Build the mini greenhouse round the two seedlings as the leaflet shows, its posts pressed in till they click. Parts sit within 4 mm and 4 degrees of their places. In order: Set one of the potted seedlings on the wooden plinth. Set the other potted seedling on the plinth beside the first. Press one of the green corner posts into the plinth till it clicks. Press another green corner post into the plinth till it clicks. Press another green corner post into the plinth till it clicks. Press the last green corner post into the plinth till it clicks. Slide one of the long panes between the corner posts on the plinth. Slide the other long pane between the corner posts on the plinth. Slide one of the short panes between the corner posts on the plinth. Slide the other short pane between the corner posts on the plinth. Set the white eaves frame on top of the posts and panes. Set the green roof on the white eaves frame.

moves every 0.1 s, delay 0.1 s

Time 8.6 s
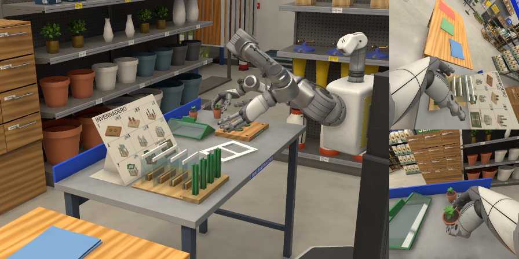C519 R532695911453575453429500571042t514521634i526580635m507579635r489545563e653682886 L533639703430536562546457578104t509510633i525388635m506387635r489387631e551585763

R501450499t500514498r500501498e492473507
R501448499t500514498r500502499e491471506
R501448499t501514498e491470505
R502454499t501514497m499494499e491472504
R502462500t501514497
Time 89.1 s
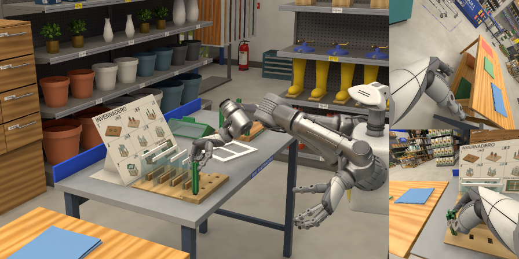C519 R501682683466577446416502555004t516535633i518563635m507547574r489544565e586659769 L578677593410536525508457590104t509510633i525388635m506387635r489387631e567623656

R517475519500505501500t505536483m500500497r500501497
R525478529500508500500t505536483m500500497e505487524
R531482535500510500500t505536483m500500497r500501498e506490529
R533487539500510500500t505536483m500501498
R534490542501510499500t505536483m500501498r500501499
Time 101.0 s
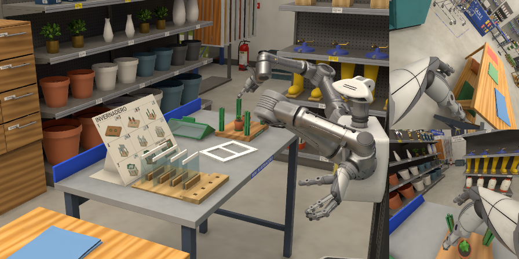C519 R560668895442576528542498591104t509490633i526611635m506613635r489543571e659644882 L587677607407536510494458590104t509510633i525388635m506387635r489387631e567623666

B516474524
B507487512
hold
hold
hold
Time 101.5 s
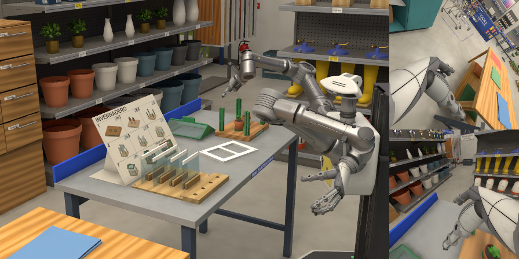C519 R543668898440576524535498594104t509490633i526611635m506613635r489543571e643644893 L591677613407536503487457590104t509510633i525388635m506387635r489387631e567623670

hold
hold
hold
hold
hold
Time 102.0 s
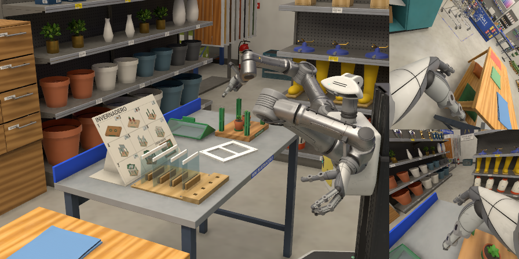C519 R543668898440576524535498594104t509490633i526611635m506613635r489543571e643644892 L591677613407536503487457590104t509510633i525388635m506387635r489387631e567623671

hold
R499499494500499500500t500502501i500501500m500499500
R496498487500497500500t501506501i500498500m500496500
R492497476501494499500t501509501i500494500m500492500
R488497466501492499500t502509500i500491500m500490500
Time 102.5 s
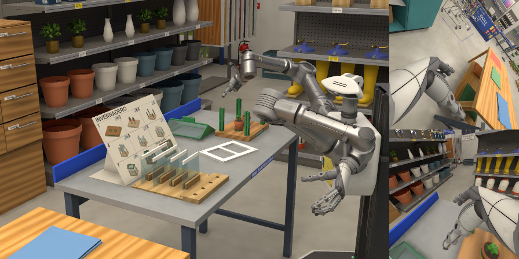C519 R542668896440576523533498594103t509492634i526610635m506611635r489543571e642644892 L591677613407536503487457590104t509510633i525388635m506387635r489387631e567623670

R484497458501490499500i500490500m500489500
R482497453501489498500i500490500m500490500
R482497450501488498500t501503499i500490500m500490500
R482496450501488498500t501506500i500490500m500490500
R482496450501488498500t501509500i500490500m501489500e471489486
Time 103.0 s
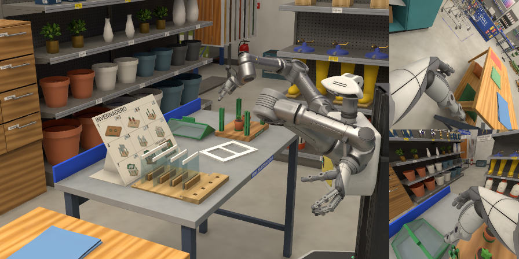C519 R533667873439578513515495599076t511502634i526594636m506595635r489543571e630640889 L591677613407536503487457590104t509510633i525388635m506387635r489387631e567623670

R481497450501488498500t502510500i500489500m501489500
R481497450501488499500t502511500i500489500m500489500
R481498451501488499500t502511500i500489500m500489500
R481498451501488498500t502510500i500490500m500489500
R481497450501488498500t502510500i500494500m500495500
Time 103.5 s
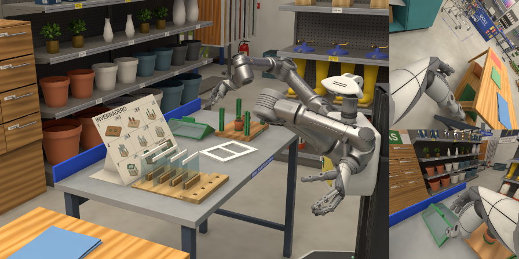C519 R522666845440580502493493599043t513518634i526577636m507577635r489543571e613636880 L591677612407536503487457590104t509510633i525388635m506387635r489387631e567623670

R481497450501487499500t502510500i500495500m500495500e472492477
R482498451501487499500t499500500i500498500m500499500
R482498451501488499500t500508498i499493498m500493498r500500499
R481498451501488499500t500501500i500499500m500499500r500500501
R480498451501488499500t501503500r500500501
